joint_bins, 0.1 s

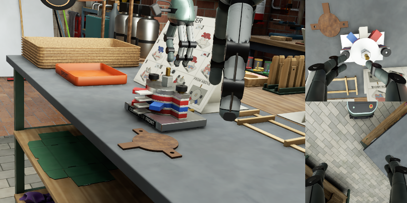R joints 43 -17 72 -14 -115 -84, 599 -108 230, 0 0 -100, 0 100 0, 126, tips 0 -75 146, 12 74 147, -12 74 147. L joints 21 35 88 35 -109 -59, 500 442 172, 0 -1 -100, -53 85 -1, 42, tips 0 30 145, 12 -29 146, -12 -29 146. Torso joints 813. Base. Camera 572 -516 317, -12 96 -27, 99 15 9

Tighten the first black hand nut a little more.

128 128 128 128 128 128 255 128 128 128 128 128 128 128 128 128 130 120 122 117 130 153 85 128 128 128 128 128 128 128 128 128 128 128 128 128
